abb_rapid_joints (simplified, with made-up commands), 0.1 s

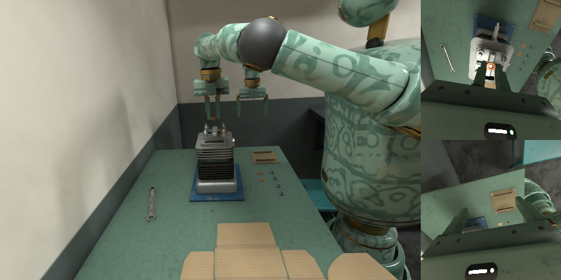R joints 122 68 -106 126 -115 109 -77, 398 -296 181, 0 0 -100, -99 -16 0, 104. L joints 123 1 -104 67 -96 106 -52, 521 -30 250, -1 0 -100, -99 -15 1, 20. Torso joints 282. Base. Camera 380 678 458, 20 -90 -38, -98 -19 -6
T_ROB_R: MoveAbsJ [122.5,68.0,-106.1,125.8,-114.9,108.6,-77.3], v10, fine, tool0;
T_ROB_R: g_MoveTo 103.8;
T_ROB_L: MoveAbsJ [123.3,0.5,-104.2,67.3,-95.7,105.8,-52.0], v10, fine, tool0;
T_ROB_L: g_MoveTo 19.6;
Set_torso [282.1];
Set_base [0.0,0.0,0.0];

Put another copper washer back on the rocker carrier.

T_ROB_R: MoveAbsJ [122.5,68.1,-106.1,125.8,-114.8,108.5,-77.3], v10, fine, tool0;
T_ROB_L: MoveAbsJ [121.3,-3.4,-106.0,58.3,-96.2,105.8,-57.1], v400, fine, tool0;
T_ROB_L: g_MoveTo 0.0;
